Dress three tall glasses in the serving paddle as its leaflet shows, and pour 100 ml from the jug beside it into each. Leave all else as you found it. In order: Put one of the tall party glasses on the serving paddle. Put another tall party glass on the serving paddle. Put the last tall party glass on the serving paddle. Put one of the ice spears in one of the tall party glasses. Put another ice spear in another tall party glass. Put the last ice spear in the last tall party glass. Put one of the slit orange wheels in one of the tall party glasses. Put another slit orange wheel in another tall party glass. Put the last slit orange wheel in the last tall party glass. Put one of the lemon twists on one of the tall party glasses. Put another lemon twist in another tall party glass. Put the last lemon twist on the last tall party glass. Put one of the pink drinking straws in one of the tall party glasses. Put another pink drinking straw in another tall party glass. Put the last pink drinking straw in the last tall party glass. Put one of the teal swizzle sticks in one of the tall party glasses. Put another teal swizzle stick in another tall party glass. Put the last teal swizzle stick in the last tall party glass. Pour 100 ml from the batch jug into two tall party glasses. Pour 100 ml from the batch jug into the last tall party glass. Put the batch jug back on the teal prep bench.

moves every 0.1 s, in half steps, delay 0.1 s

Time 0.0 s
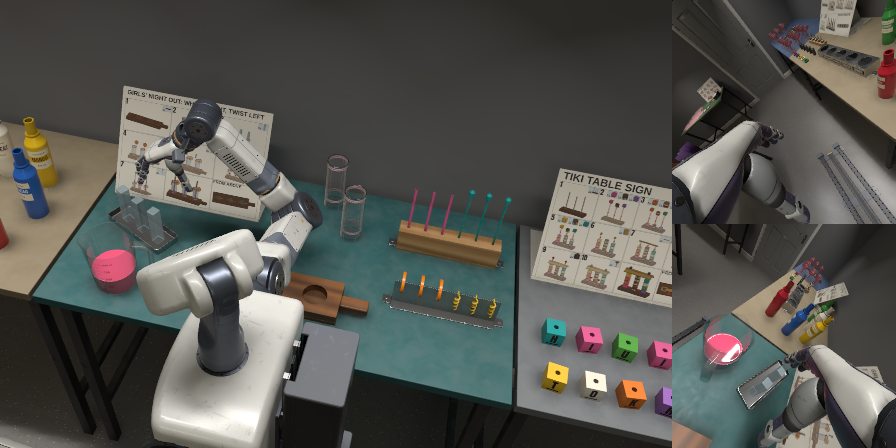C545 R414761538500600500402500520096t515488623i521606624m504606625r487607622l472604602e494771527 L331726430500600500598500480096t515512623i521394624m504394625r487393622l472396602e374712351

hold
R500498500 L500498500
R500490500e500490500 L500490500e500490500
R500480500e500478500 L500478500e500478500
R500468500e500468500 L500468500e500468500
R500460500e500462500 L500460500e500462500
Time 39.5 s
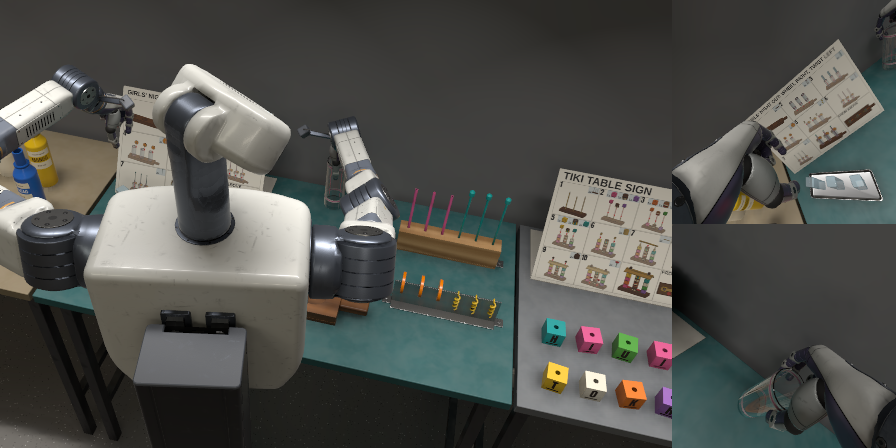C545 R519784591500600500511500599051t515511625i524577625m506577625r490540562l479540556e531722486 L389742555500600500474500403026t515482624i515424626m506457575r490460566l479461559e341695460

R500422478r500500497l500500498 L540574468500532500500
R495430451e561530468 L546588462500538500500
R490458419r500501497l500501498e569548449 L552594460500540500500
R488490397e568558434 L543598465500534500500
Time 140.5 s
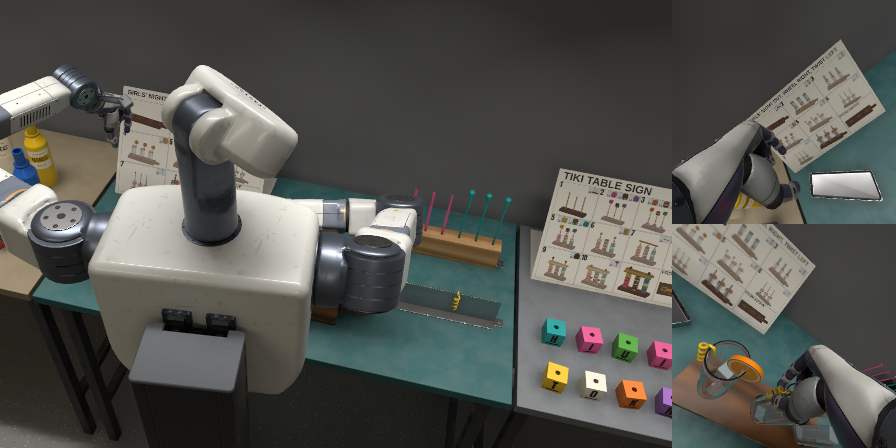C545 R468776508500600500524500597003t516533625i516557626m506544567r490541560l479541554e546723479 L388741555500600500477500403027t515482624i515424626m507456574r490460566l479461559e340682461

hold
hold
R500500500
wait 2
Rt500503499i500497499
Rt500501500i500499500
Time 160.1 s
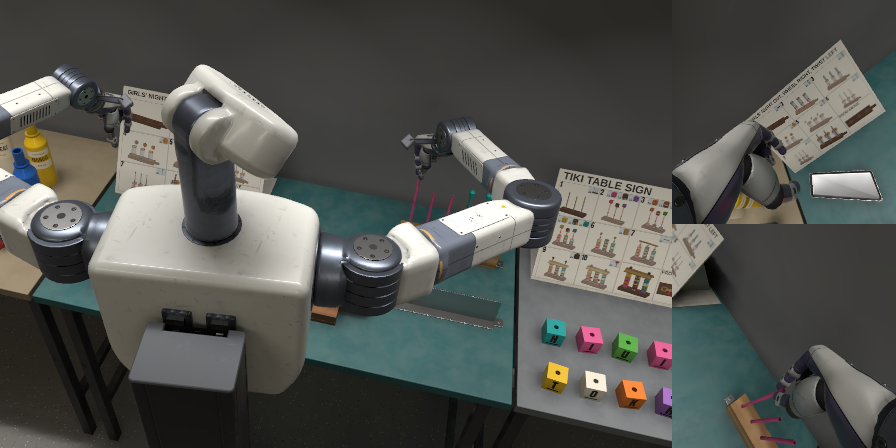C545 R567751554499600500477499597000t515537625i516554626m506544567r490541559l479539554e596688453 L388741555500600500477500403027t515482624i515424626m507456574r490460566l479461559e340682461

R438442489t501506498i501494498m500500498r500501499l500501499e499480504
R408462484499500502500t501505498m500500499r500501500l500501501e494482511
R392478480m500500501r500500501e487486517
R389480482501500503500t501506498
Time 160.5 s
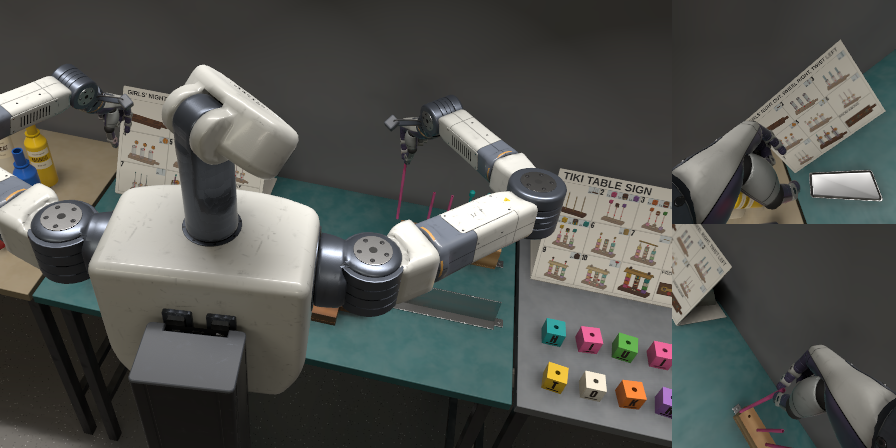C545 R554740551499600500478499597000t515536624i516554626m506544565r490542558l479541553e596683453 L388741555500600500477500403027t515482624i515424626m507456574r490460566l479461559e340682461

R389480482501500503500t501507498
R390484480501500503500t501508498i501493498
R390482480501500503500t502509498m500500499r500501499e471492538
R389482482i502491497l500500499e468486539
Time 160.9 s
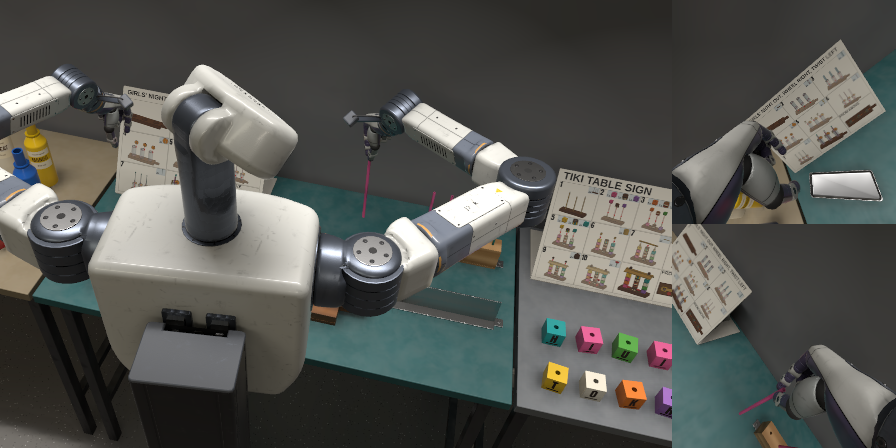C545 R532736548497600501478498597000t515537624i516554626m506544567r490541559l479541554e592681459 L388741555500600500477500403027t515482624i515424626m507456574r490460566l479461559e340682461

R389482482500500504500t501507498i501492497m500500498
R389482482t501506498i501493497m500500499
R390480480t501505498i500495498m500500501r500500501l500500501
R390482480501500503500e445488550
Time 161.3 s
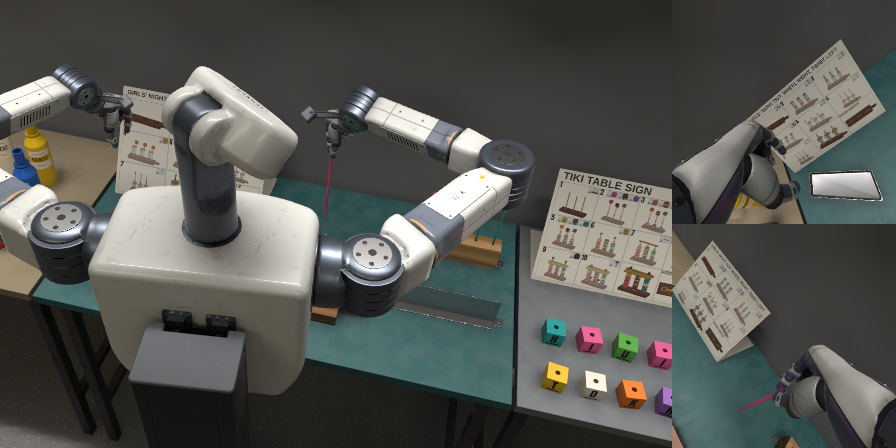C545 R509732544495600502478497598000t515537624i516554626m506544565r490542558l478541553e585679467 L388741555500600500477500403027t515482624i515424626m507456574r490460566l479461559e340683461

R390482480m500500502
R391482482501500503500r500499501
R389482482
R390482480501500503500e425490544
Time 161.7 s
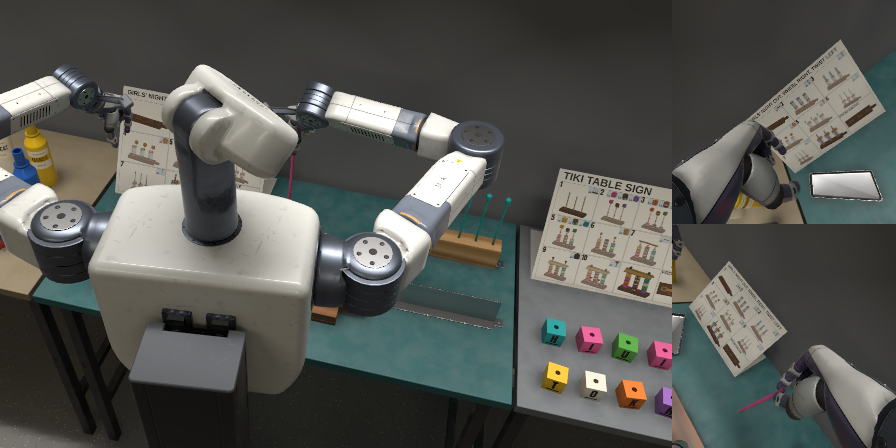C545 R487729540494600503478496598000t515537624i516554626m506544567r490541560l478541554e573677477 L388741555500600500477500403027t515482624i515424626m507456574r490460566l479461559e340682461

R390482480e422484541
R392482480501500503500e415486538
R392482480501500503500e414492534
R403486474501500503500e422490526
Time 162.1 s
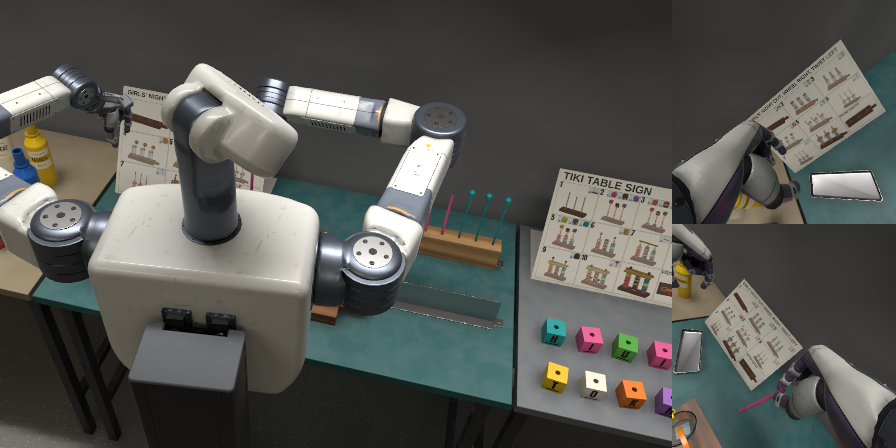C545 R465725536492600503478495597000t515537624i516554626m506544567r490541560l478541554e557675486 L388741555500600500477500403027t515482624i515424626m507456574r490460566l479461559e340682461

R423488466
R450496457
R469500446
R483504444
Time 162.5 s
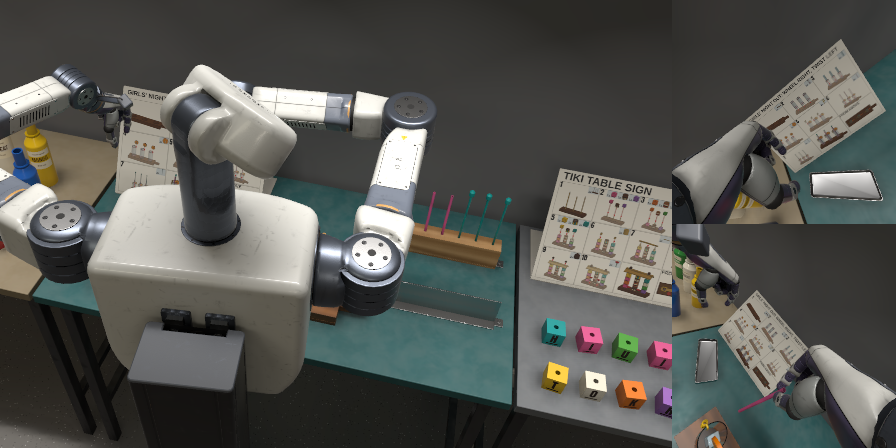C545 R450723529492600504478495597000t515537624i516554626m506544567r490541560l478541554e544673490 L387741555500600500477500403027t515482624i515424626m507456574r490460566l479461559e340682461

R489504449
R491504460
R494502472
R496502483
